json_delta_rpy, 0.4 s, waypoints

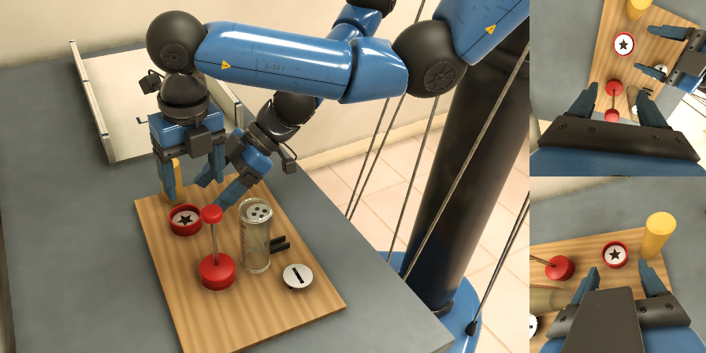R 500 -85 67, 75 -3 -66, -4 -100 0, 71. L 553 -7 178, 0 -1 -100, -100 -6 0, 68. Base. Camera 715 517 642, -37 -67 -65, -88 48 1

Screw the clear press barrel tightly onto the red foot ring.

{"right": {"position": {"x": 6.2, "y": 2.7, "z": -2.9}, "rotation": {"roll": -0.1, "pitch": 0.0, "yaw": 1.4}}, "left": {"position": {"x": -57.2, "y": 55.2, "z": 20.7}, "rotation": {"roll": 0.3, "pitch": -0.2, "yaw": 29.8}}, "base": {"forward": -0.8, "left": -0.8, "turn_left": 0.0}}
